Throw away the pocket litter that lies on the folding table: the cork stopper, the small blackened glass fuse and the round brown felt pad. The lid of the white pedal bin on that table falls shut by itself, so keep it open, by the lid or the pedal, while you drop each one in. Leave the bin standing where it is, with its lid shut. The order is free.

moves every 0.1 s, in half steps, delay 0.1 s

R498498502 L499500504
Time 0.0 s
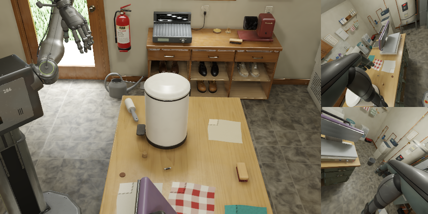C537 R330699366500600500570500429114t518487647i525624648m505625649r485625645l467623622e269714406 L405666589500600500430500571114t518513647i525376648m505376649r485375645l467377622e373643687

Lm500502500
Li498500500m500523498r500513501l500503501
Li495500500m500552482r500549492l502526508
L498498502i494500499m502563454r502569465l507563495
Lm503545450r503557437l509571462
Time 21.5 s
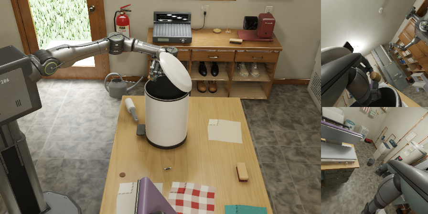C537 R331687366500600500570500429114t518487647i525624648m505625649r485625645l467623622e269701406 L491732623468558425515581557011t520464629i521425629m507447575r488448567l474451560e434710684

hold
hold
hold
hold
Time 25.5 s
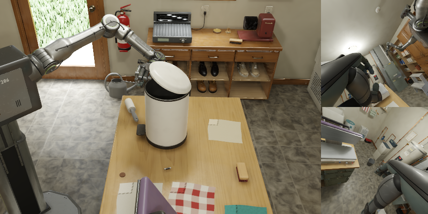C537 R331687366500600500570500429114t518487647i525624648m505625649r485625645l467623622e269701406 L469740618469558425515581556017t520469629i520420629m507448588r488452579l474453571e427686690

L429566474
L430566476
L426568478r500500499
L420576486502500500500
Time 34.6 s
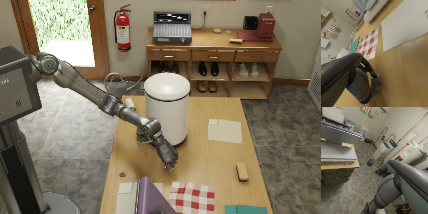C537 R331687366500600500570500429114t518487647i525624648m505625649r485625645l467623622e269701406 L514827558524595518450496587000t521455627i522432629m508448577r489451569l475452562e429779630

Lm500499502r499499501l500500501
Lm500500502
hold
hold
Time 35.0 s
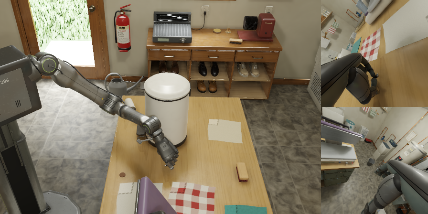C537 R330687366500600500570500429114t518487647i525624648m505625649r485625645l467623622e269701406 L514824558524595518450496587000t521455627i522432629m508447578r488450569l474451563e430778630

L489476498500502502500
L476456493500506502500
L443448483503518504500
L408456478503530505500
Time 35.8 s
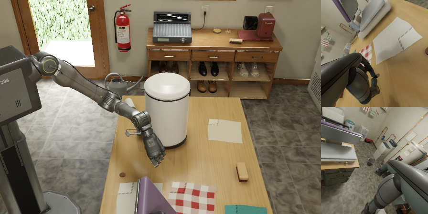C537 R330687366500600500570500429114t518487647i525624648m505625649r485625645l467623622e269701406 L494816555525596512470496595000t520455627i522432629m508447578r488450569l474451563e426779638

L373466567463528510500t501495498l500499498
L375464568462530514500t501494498i501506497m500499498r500499498
L384466562466532515500
L391468557471532516500
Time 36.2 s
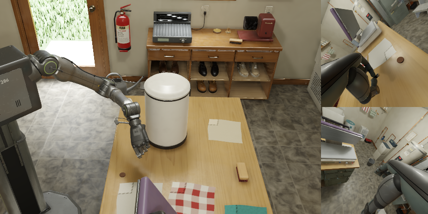C537 R330687367500600500570500429114t518487647i525624648m505625649r485625645l467623622e269701406 L474811563522597489487514598000t520455628i522432629m508446575r488449567l474450561e418772663

L404472548474532513500i501507497
L414474546476532513500
L423476544478530511500
L434478544477528509500
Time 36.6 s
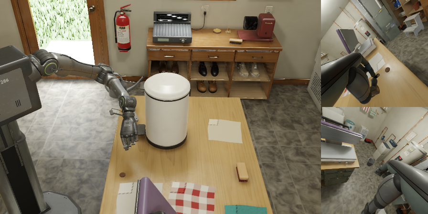C537 R330687366500600500570500429114t518487647i525624648m505625649r485625645l467623622e269701406 L458806570512596473503527596000t520455628i522433629m508446575r488449567l474450561e413759681

L441480543479526508500
L450482543479524506500
L458482543479522506500
L466484546479518506500
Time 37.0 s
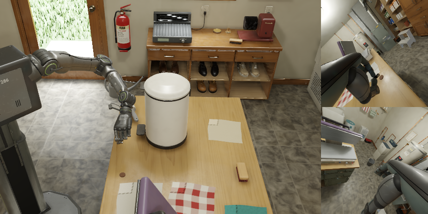C537 R330687366500600500570500429114t518487647i525624648m505625649r485625645l467623622e269701406 L448803576504592461516538591000t520455628i522433629m508446575r488449567l474450561e410750690

L473484548479516508500
L478482553479514508500
L482480561478514511500
L487478566477512515500
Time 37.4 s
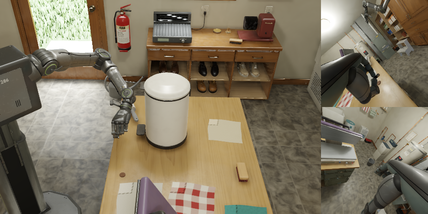C537 R330687366500600500570500429114t518487647i525624648m505625649r485625645l467623622e269701406 L444800584496587451522548585000t520455628i522433629m508446575r488449567l474450561e408742695

L493470577471512520500
L499462586468512523500
L507446596464512526500
L515430601462510526500
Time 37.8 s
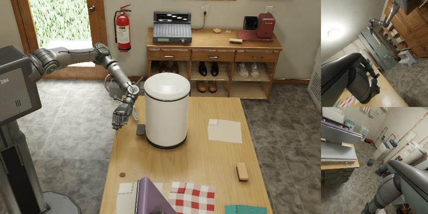C537 R330687366500600500570500429114t518487647i525624648m505625649r485625645l467623622e269701406 L442795595483578439522563574000t520455628i522433629m508446575r488449567l474450561e407736699

L526412597464510526500
L536402585468508521500
L547406558478506515500
L552416534487504509500
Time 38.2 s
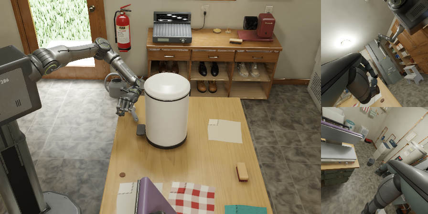C537 R330687366500600500570500429114t518487647i525624648m505625649r485625645l467623622e269701406 L446781609471562427516578560000t520455628i522433629m508446575r488449567l474450561e409728700

L550426514
L544434505
L529438500
L516438501
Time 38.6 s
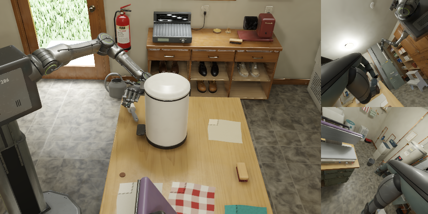C537 R331687366500600500570500429114t518487647i525624648m505625649r485625645l467623622e269701406 L454769612468559426515581557000t520455628i522433629m508446575r488449567l474450561e415719699

L506436501t500496498i501506496
L502436502t500496499
L507434505t500497499i501505497
L518432509t500496499i501505497
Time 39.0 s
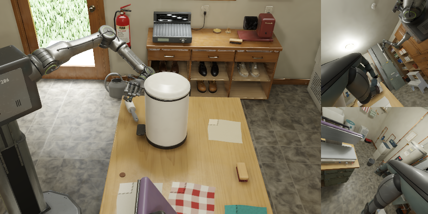C537 R331687366500600500570500429114t518487647i525624648m505625649r485625645l467623622e269701406 L456759612468559426515581557000t520455628i522433629m508446575r488449567l474450561e419707698

L530430518498500500500t500497499i501504497
L542428526i501503498
L555426530i501504497
L565426528t501496498i501505497
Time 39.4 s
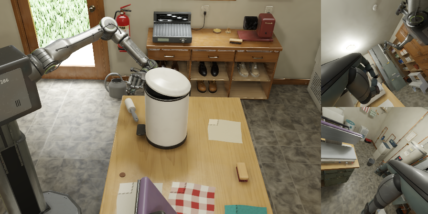C537 R330687366500600500570500429114t518487647i525624648m505625649r485625645l467623622e269701406 L461749615469559425515581557000t520455628i522433629m508446575r488449567l474450561e423693694

L572426524t501495498
L578430521t501494498i501506497
L577442519
L575456517t500494497
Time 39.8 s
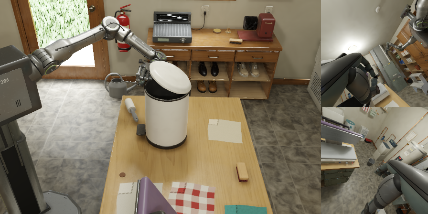C537 R331687366500600500570500429114t518487647i525624648m505625649r485625645l467623622e269701406 L473737619468558425515581557000t520455628i522433629m508446575r488449567l474450561e427691691

L573470516i501507496
L570480514
L570486514
L566490513
